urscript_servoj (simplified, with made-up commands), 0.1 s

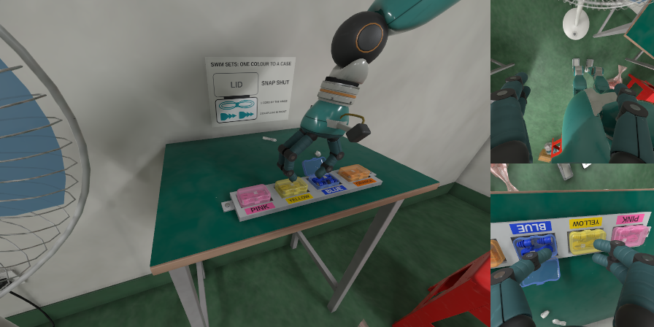R joints 81 105 -105 130 86 -42 -25, 299 -368 38, 8 18 -98, 43 88 20, 59, tips 0 -39 138, 12 38 139, -12 38 139. L joints 152 79 -109 138 -50 76 -15, 259 169 317, 0 0 -100, 0 -100 0, 126, tips 0 75 145, 12 -74 147, -12 -74 147. Torso joints 473. Base. Head -45 31. Camera 171 -64 248, 61 -61 -51, -71 -71 0
right: servoj([1.4152, 1.8356, -1.8361, 2.2633, 1.4969, -0.7266, -0.4324])
right: rq_move(135)
right: set_thumb([0.000, -0.039, 0.138])
right: set_index([0.012, 0.038, 0.139])
right: set_middle([-0.012, 0.038, 0.139])
left: servoj([2.6545, 1.3845, -1.8986, 2.4034, -0.8647, 1.3226, -0.2598])
left: rq_move(0)
left: set_thumb([0.000, 0.075, 0.145])
left: set_index([0.012, -0.074, 0.147])
left: set_middle([-0.012, -0.074, 0.147])
set_torso([0.473])
set_base([0.000, 0.000, 0.0000])
set_head([-0.7859, 0.5397])

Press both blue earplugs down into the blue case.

right: servoj([1.4037, 1.8264, -1.8402, 2.2620, 1.4773, -0.7131, -0.4183])
right: set_thumb([0.000, -0.039, 0.137])
right: set_index([0.012, 0.038, 0.138])
right: set_middle([-0.012, 0.037, 0.138])
left: servoj([2.6552, 1.3851, -1.8983, 2.4043, -0.8644, 1.3228, -0.2591])
set_base([0.000, 0.000, 0.0001])
